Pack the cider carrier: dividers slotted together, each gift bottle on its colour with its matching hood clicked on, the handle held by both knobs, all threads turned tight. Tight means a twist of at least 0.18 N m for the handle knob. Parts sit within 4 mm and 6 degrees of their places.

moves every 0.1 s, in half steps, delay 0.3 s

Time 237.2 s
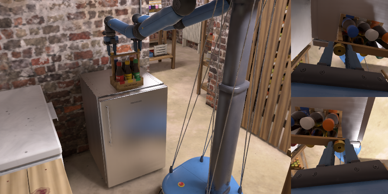C526 R486633713499600500575500566029e559575677 L441633690500600500589500545029e495580631

R503502500499524498500 L502498499500524500500
R503502500499566498500 L502498499500568500500
R503502500500596500500 L502498499500596500500
R503502500500604500500 L503498500500606500500
R503502500500606500500 L503498500500608500500
R503502500500606500500 L503498500500606500500
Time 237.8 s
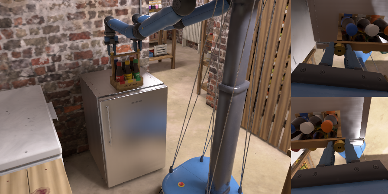C526 R487633713500600500592500539029e558575677 L441633690500600500599500513029e495580631

R503502500500606500500 L500498500500606500500
R503502500500606500500 L500498500500608500500
R503502500500606500500 L502498499500606500500
R503502500500606500500 L502498499500606500500
R503502500500606500500 L500498500500608500500
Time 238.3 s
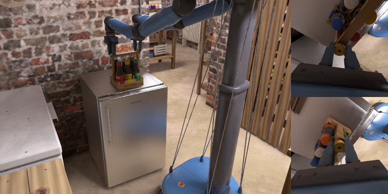C526 R487633713500600500582500443029e558574677 L441633690500600500562500422029e495580631

R503502500500606500500 L500498500500606500500
R503502500500606500500 L500498500500606500500
R503502500500606500500 L500498500500606500500
R503502500500606500500 L502496499500608500500
R503502500500606500500 L502496499500608500500
